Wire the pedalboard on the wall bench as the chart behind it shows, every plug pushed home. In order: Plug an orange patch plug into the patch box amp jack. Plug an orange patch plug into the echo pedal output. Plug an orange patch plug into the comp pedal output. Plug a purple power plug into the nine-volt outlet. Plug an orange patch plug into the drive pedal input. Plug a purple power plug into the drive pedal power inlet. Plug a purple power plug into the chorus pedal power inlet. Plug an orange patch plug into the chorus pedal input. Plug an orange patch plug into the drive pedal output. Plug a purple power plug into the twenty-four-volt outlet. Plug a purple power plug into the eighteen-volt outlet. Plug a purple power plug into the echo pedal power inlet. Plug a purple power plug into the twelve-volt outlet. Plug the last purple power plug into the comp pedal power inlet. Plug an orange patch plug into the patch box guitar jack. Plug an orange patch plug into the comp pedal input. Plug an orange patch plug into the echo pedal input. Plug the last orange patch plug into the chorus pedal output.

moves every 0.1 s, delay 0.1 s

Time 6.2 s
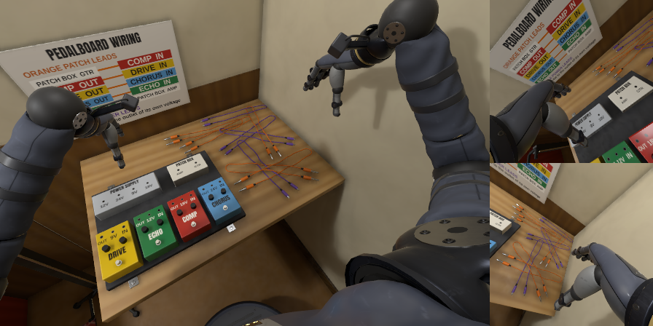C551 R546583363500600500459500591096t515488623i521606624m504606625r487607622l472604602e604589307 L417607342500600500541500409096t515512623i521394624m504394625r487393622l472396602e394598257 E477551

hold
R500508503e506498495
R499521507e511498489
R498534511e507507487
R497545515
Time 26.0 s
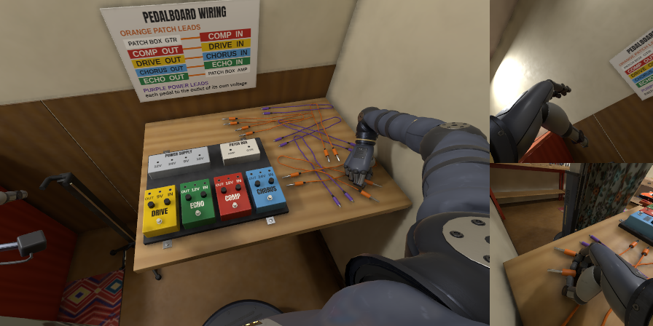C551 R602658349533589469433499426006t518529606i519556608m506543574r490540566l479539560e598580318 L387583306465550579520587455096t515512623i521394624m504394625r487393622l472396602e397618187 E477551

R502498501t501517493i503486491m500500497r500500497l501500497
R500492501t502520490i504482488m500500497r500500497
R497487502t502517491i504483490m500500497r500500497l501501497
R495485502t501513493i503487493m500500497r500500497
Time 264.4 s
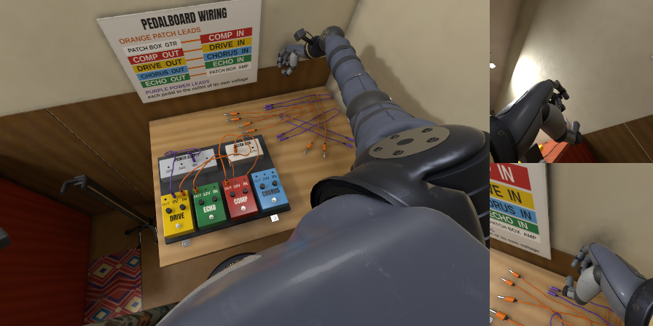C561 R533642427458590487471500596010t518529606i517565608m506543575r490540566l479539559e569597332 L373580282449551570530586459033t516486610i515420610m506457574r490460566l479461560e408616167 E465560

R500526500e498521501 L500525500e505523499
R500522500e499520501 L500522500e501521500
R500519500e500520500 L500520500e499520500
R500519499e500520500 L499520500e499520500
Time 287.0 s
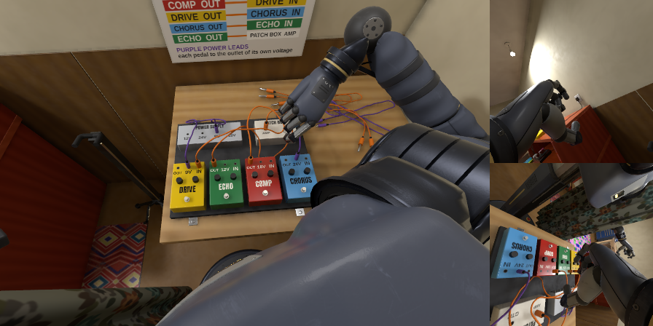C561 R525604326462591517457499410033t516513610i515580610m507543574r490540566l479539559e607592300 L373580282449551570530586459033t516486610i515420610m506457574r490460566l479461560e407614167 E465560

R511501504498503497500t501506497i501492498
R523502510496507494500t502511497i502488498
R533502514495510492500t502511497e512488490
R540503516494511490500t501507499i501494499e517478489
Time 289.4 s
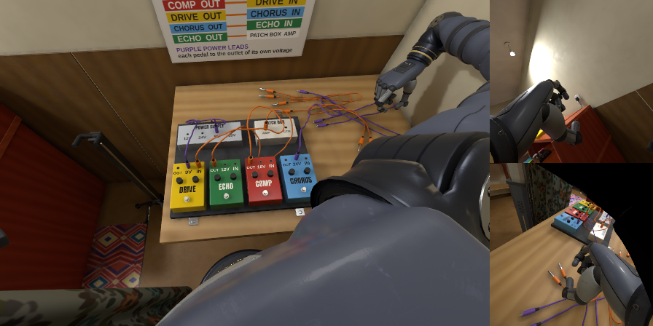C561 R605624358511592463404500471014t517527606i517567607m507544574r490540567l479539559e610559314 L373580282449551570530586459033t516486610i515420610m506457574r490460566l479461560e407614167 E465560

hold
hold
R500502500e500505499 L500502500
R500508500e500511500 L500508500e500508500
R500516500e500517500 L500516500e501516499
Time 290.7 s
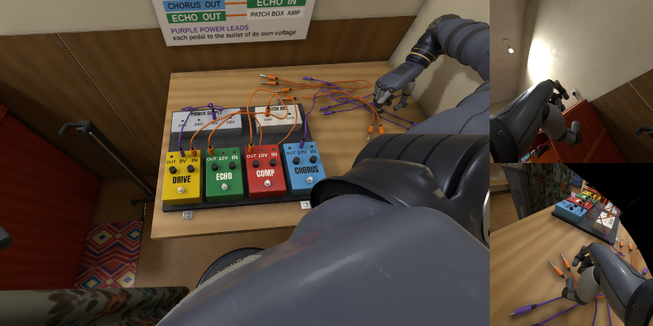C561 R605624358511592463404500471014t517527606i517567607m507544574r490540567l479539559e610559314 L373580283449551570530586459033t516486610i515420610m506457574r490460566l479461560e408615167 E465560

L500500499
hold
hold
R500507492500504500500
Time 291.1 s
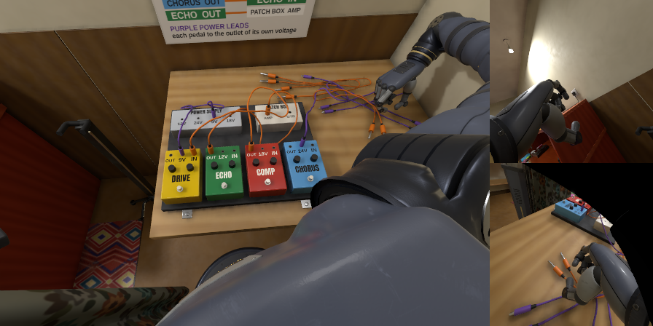C561 R605624358511592463404500471014t517527606i517567607m507544574r490540567l479539559e610559314 L373580282449551570530586459033t516486610i515420610m506457574r490460566l479461560e408615167 E465560

R500514485500509500500
R501517481500512500500
R501516482500511500500
R499517486500507500500
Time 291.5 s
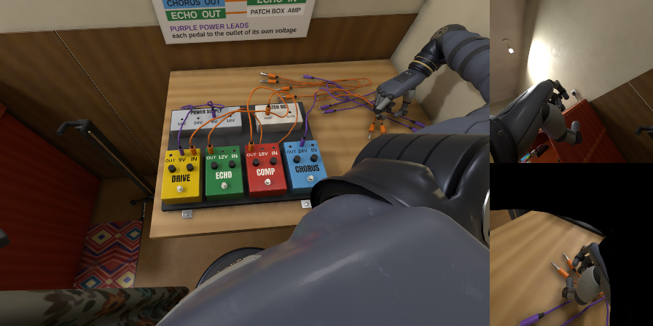C561 R605630352507592462401500484014t517527606i517567607m507544574r490540567l479539559e615570302 L373580282449551570530586459033t516486610i515420610m506457574r490460566l479461560e407615167 E465560

R498518491
R498515494
R499510497
R500509497
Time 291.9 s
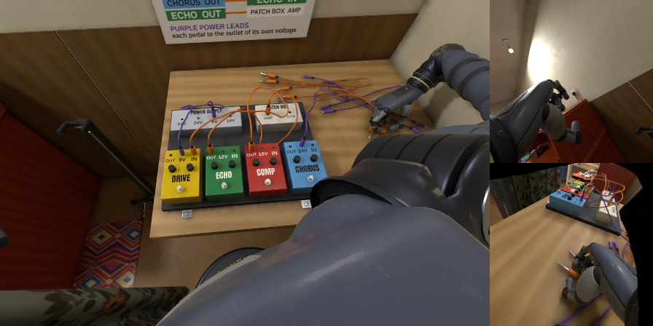C561 R605635349505592461401500488014t517527606i517567607m507544574r490540567l479539559e616572300 L373580282449551570530586459033t516486610i515420610m506457574r490460566l479461560e408615167 E465560

R501510498i499502502
Ri499503503
Ri499504504
hold
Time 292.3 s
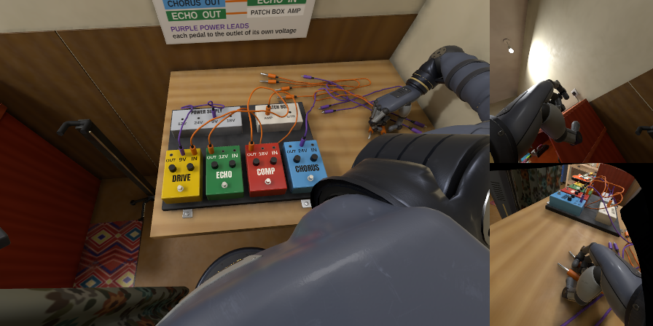C560 R604636349503592462401498488013t517527606i518564605m507544574r490540567l479539559e616573301 L373580283449551570530586459033t516486610i515420610m506457574r490460566l479461560e408615168 E465560

Ri498506504
Ri498506504
Ri498507505
R502510498
R503511498i498508504
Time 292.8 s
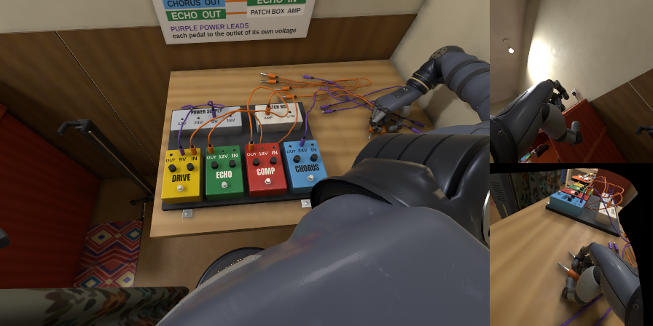C560 R604636349502592462401498488012t517527606i518564607m507544574r490540567l479539559e615573301 L373580283449551570530586459033t516486610i515420610m506457574r490460566l479461560e408615168 E465560

R505511498i498508504
R507511498i498508504
R509511499
R508511499e500497502
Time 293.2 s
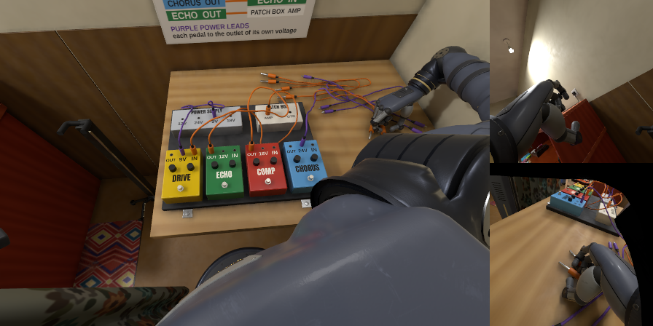C560 R606636349502593462401497488015t517527606i517568609m507544574r490540567l479539559e615573301 L373580283449551570530586459033t516486610i515420610m506457574r490460566l479461560e408615168 E465560

R505512500i498503502e500497502
R501511501i498501501
R501510501i499499500
R501511501m499500502
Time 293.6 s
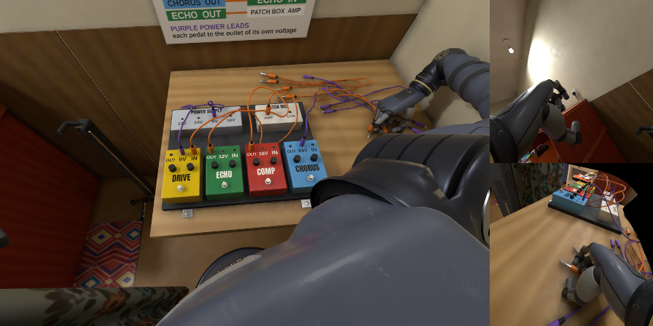C560 R608637349503592462401498487015t517527606i517570609m507544572r490540567l479539559e616572302 L373580283449551570530586459033t516486610i515420610m506457574r490460566l479461560e408615168 E465560

Ri499500500m499500503
Ri499500501r500500499
hold
R503510500t500501500i500498499
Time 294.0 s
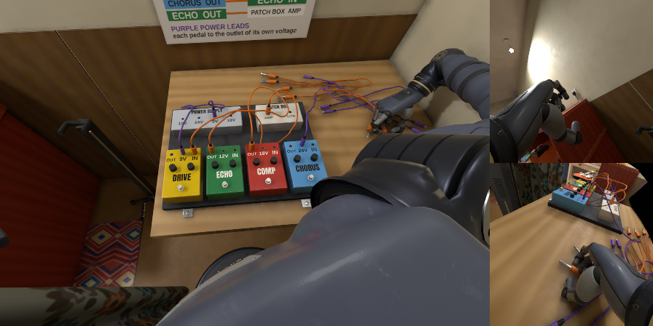C560 R607638349504593463401499487015t517526606i517568608m506544571r490540566l479539559e616572302 L373580283450550570530586459033t516486610i515420610m506457574r490460566l479461560e408615168 E465560

Rt500504499i501495498m500500501r500500498l500500498
Rm500500498r500500497l501500497
Rm501500498
Rt499498502i500502502m500500507r500500502l500500502
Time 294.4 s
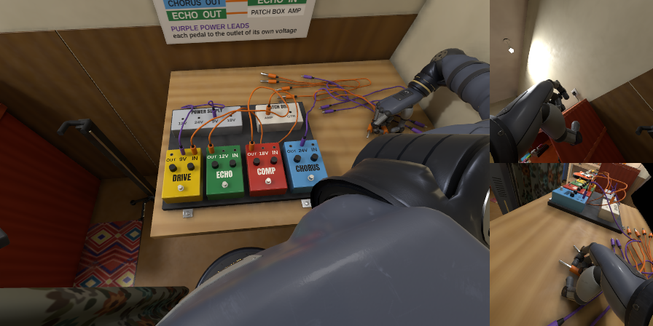C560 R608638349505593463401500487010t519529604i518564606m506544568r490540564l479539557e616572302 L373580283450551570530586459033t516486610i515420610m506457574r490460566l479461560e408615168 E465560

Rt498497503i499504503r500500502l500500502
Rt498496503i499505503m500500509r500500502
Rt498496503i499505502m500501508r500500501l500500501
Rt497496502m500501507
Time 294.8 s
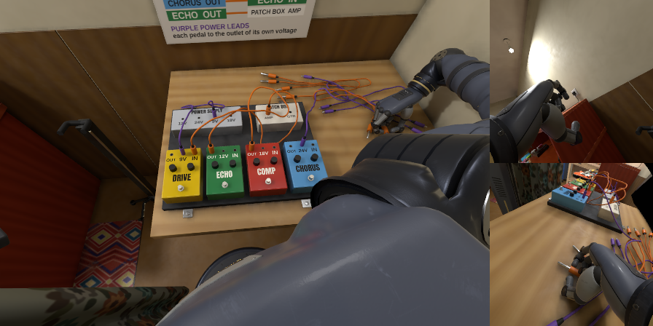C560 R608638349505593463401500487011t519528606i518566607m507543570r490540565l479539559e616572302 L373580283450551570530586459033t516486610i515420610m506457574r490460566l479461560e408615168 E465560

Rm499501507
Rt497496502m499501508
Ri499503501
Rt497496502i499502501m500502509
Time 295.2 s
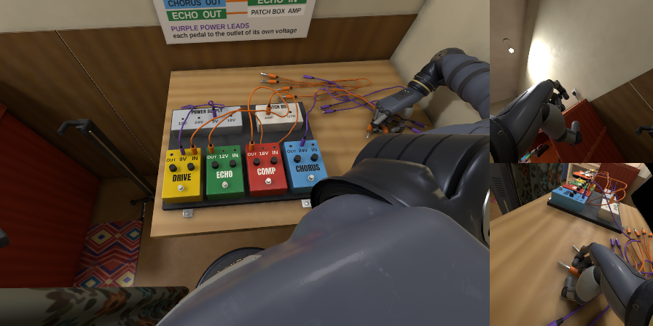C560 R607638349505593463401500487013t518527606i517568608m506543571r490540566l478539559e616572302 L373580283450551570530586459033t516486610i515420610m506457574r490460566l479461560e408615168 E465560

hold
Rt497497501m500502509
hold
Ri499500501m499502509
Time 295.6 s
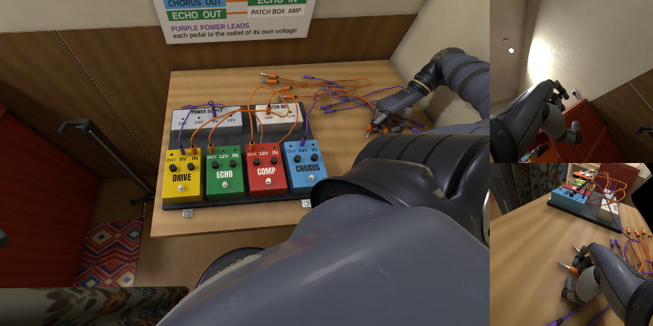C560 R607638349505593463401500487015t517526607i517569608m507543573r490540566l478539559e616572302 L373580283450551570530586459033t516486610i515420610m506457574r490460566l479461560e408615168 E465560

hold
Ri500499500
R503508498
R503505498m500502509
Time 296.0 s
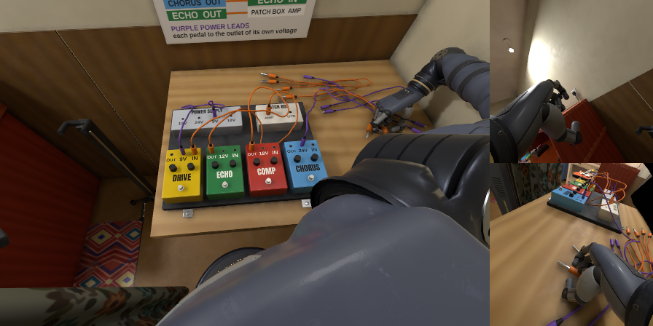C560 R607637349505593463401500487016t516525607i517568609m506543573r490540566l478539559e616572302 L373580283450551570530586459033t516486610i515420610m506457574r490460566l479461560e408615168 E465560

R503504499497505500500t499500500i500499499
R501504501497510499500t501501499
R499506502497512499500t502502499
R499509503497512500500t502502499m499501505
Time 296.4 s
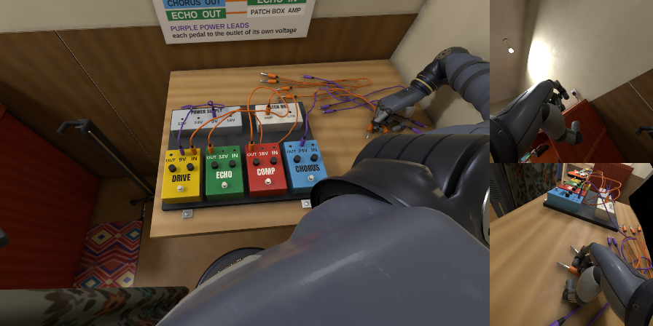C560 R607637350502592461400500497016t515525607i517568608m506544577r490540566l478539559e616573300 L373580283449551570530586459033t516486610i515420610m506457574r490460566l479461560e408615168 E465560

R500511502498508500500
R502512499m499501504
R503512498
R503512497498500499500m500501505
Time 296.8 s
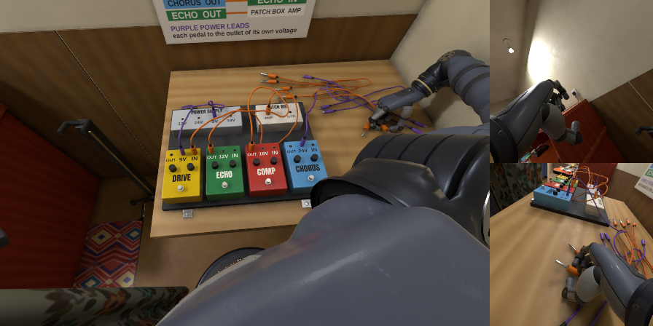C560 R606637351497592461400500506014t517527606i517567608m506543574r490540566l478539559e616574300 L373580283450551570530586459033t516486610i515420610m506457574r490460566l479461560e408615168 E465560

hold
hold
Rt499500501
Rm500500502
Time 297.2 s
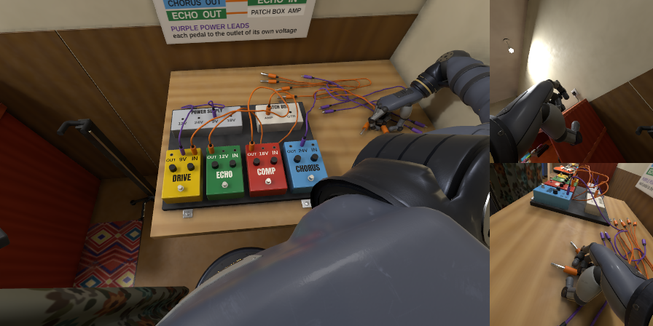C560 R606638351498592461400500506014t518527605i517567607m506544577r490540566l478539559e616574300 L373580283450551570530586459033t516486610i515420610m506457574r490460566l479461560e408615168 E465560

Ri500499502
Rt499499503
hold
Rt498499503m501500500
